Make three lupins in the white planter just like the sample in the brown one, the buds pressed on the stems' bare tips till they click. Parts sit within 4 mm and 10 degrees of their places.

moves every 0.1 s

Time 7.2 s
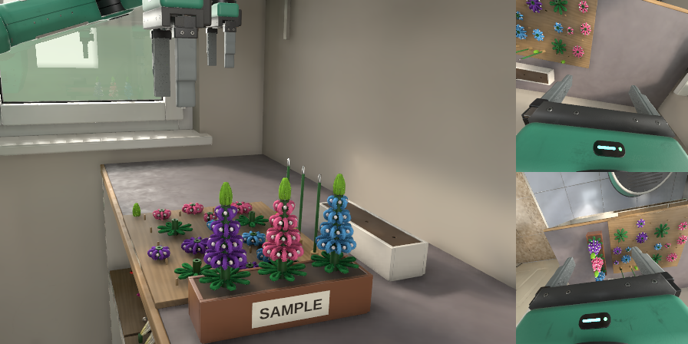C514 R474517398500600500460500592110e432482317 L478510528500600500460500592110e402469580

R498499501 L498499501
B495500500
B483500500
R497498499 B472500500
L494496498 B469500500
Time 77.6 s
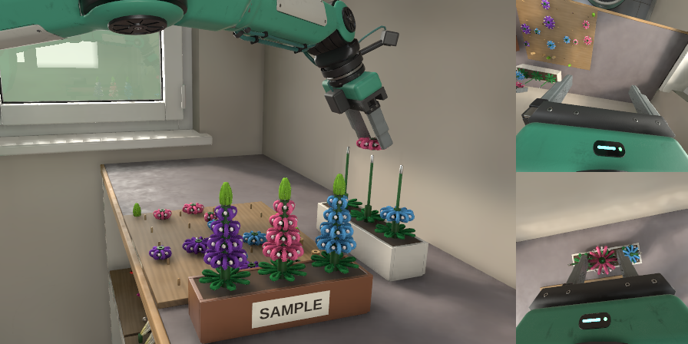C514 R552540460547586519537500407055e467482377 L467485524500600500460500592110e390454569

R500504500
R499506500
R499508500
R498510500
R498513500
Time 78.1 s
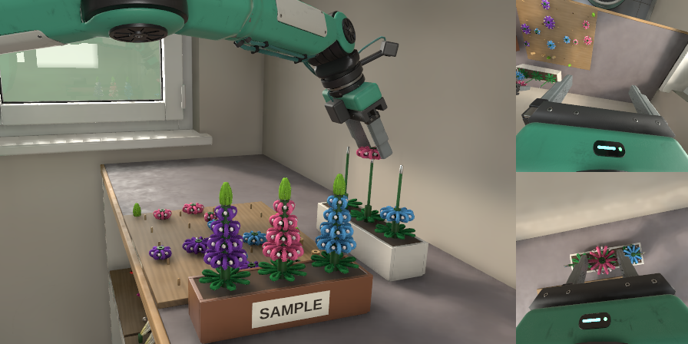C514 R552544460547587518537500407055e468484377 L467485524500600500460500592110e390454569

R499525501
R499537501
R499543501e504518509
R499540500
R499526500
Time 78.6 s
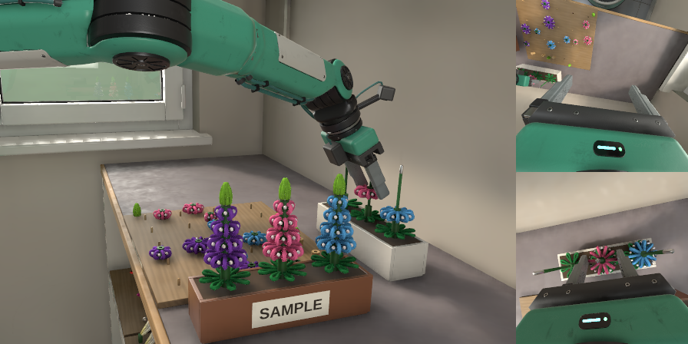C514 R552564461546587518537500407055e469491379 L467485524500600500460500592110e390454569

R498512500499499500510
R498501501
R498500501500500500500
hold
hold
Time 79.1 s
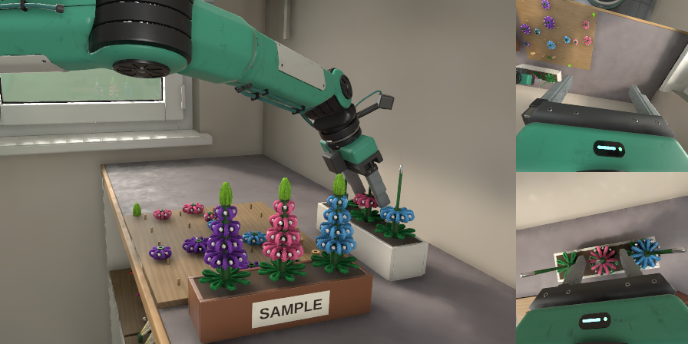C514 R552566461546587518538500407065e469493380 L467485524500600500460500592110e390454569

hold
R494493498
R488487496
R479479494
R470476492500501500500
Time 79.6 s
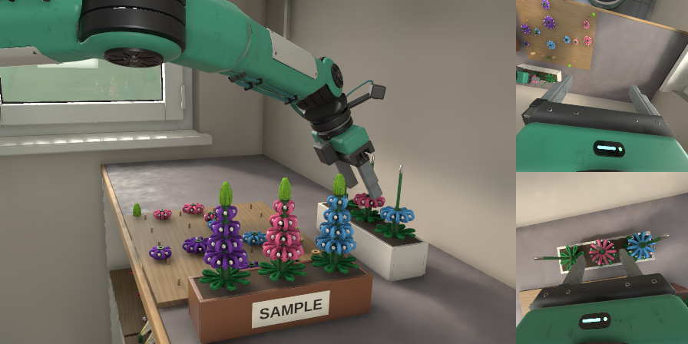C514 R546560459547587518538500407065e468490375 L467485524500600500460500592110e390454569

R460485492500506500500
R452499494500512500500
R448509496500515500500e496495490
R448512497500516500500e498497495
R448514496500516500500e500501500
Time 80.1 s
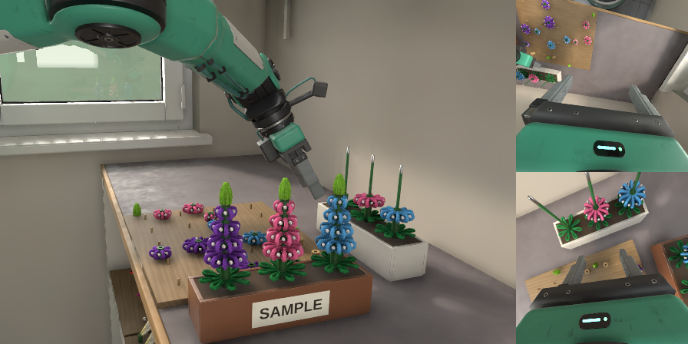C514 R522561455550586508516500401065e465486366 L467485524500600500460500592110e390454569

R447514496500516501500e501503502
R447514496500515501500e502504505
R447514496500515500500e503504507
R446515496500516500500e504505509
R446515496500516501500
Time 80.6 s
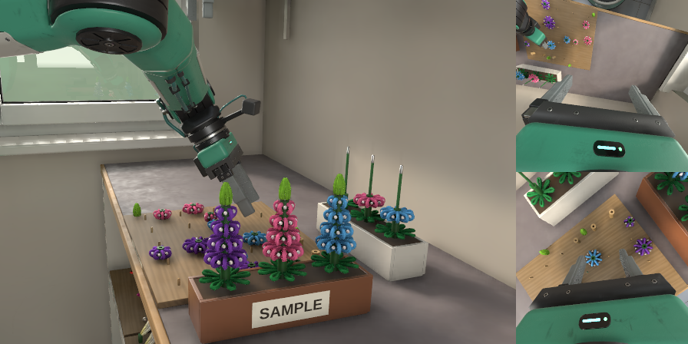C514 R495569452550586495489500401065e465487367 L467485524500600500460500592110e390454569

R448514497500515501500
R452513497500514500500
R463510497499511500500
R475507498499507501500e504503511
R487503499500504501500
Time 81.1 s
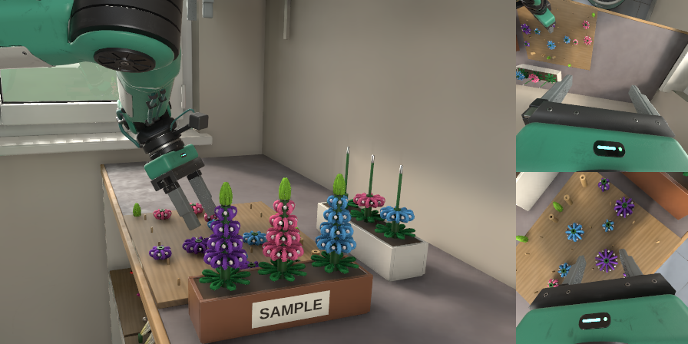C514 R476574449548587485470500405065e467491373 L467485524500600500460500592110e390454569

hold
hold
hold
hold
R499504500
R499511498
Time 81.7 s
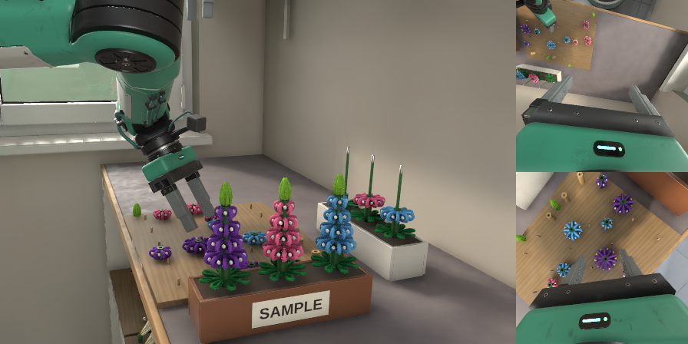C514 R476575449547587485469500405065e468492373 L467485524500600500460500592110e390454569

R499519498
R499522498
R499519499
R499512500
R499506500
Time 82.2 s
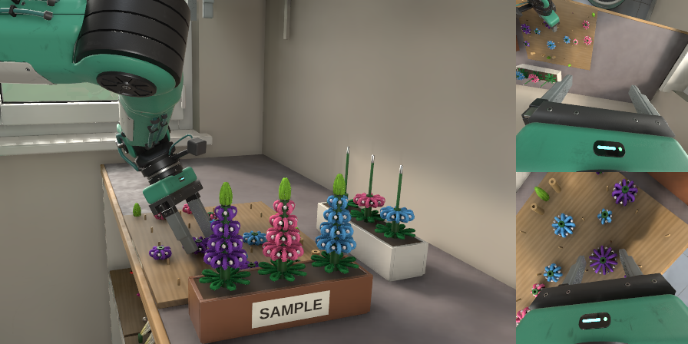C514 R476585449547587485469500405065e468498374 L467485524500600500460500592110e390454569

R499501500500500499500
hold
R499499500500500500460
R499499500500500500460
R499499500500500500460
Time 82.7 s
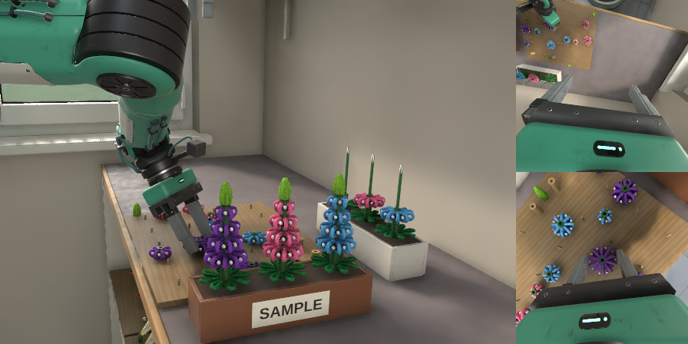C514 R476585449547587485469500405055e468498374 L467485524500600500460500592110e390454569

R499499500500500500490
R499499500500500500490
R499499500500500500490
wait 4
R499492500
R500483501e500488498
R505473503500498500500 Le503502498
R511468506500495500500
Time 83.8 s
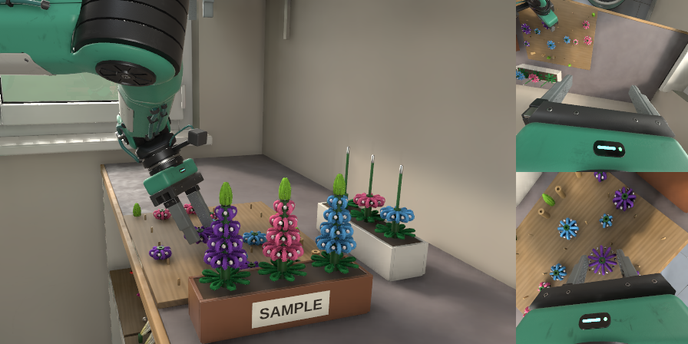C514 R477579449548587485470500405055e468494373 L467485524500600500460500592110e390454569

R524468510499491500500e497481496
R537468516500488500500e498479500
R543471518500486500500e498484500
R543472518500485500500e498487500
R543472517500485499500e499491502
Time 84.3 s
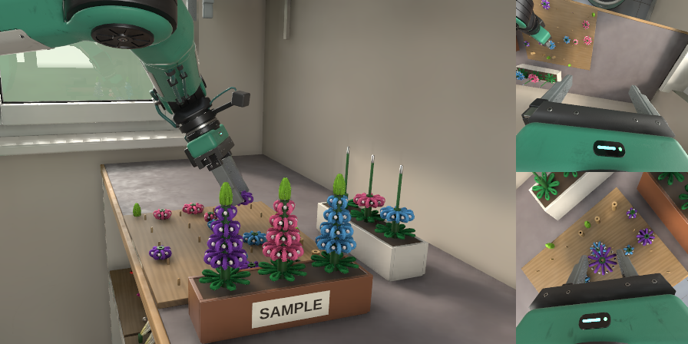C514 R495564457549587495491499400055e466485372 L467485524500600500460500592110e390455569

R543471518500486499500e500491505
R542472518500486500500e500491506
R542471519501485500500e501493509
R542471519501485499500e502495511
R542472518500485499500
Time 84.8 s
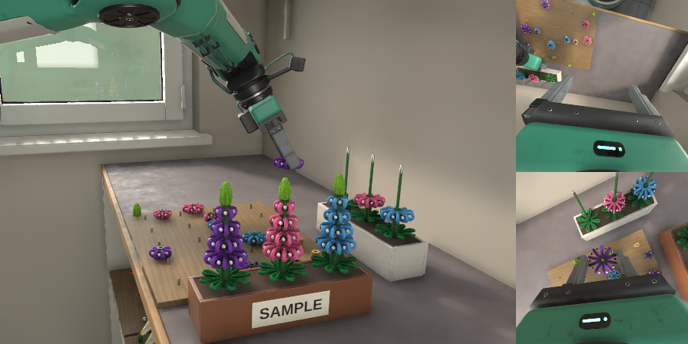C514 R518550468549587509518500402055e466480375 L467485524500600500460500592110e390454569

R541474516500486500500
R538474516500487500500
R528481512500490499500
R517487508500493499500
R507493504
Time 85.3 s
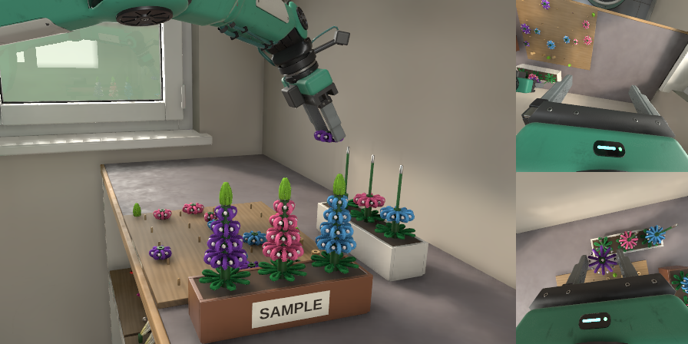C514 R535539475546587518537499407055e468480381 L467485524500600500460500592110e390454569

hold
R499499500
hold
R500500500
R506500503498500499500
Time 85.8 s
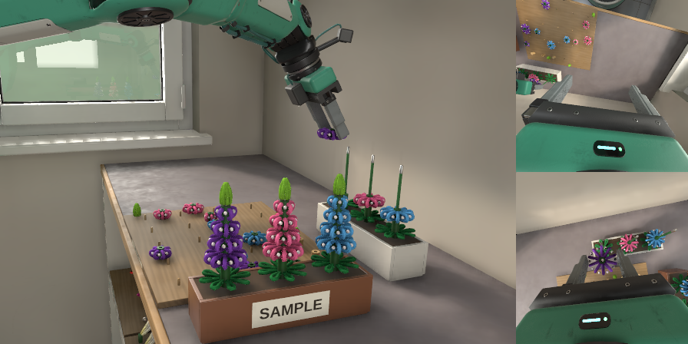C514 R536539475546587518538500407055e468480382 L467485524500600500460500592110e390454569

R513499506496500498500
R516500507
R516500506
R512501504
R507502502
